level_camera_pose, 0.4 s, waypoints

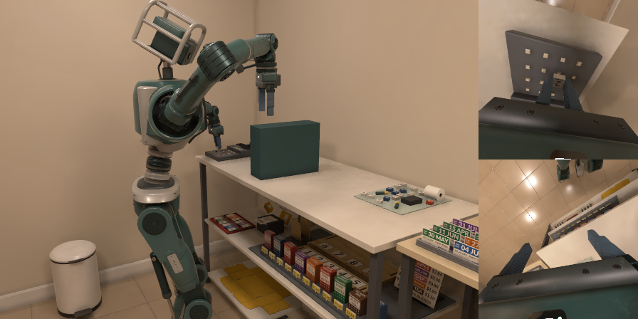R 85 164 1315, 0 100 0, -16 0 99, 110. L -131 493 2296, 13 99 7, -49 0 87, 21. Base. Camera 562, 0 24 97, 100 2 0
R521541579500600500484500599110 L467623824513599507451500587021 B500500500

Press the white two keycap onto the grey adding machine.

L467625824513599507451500587013
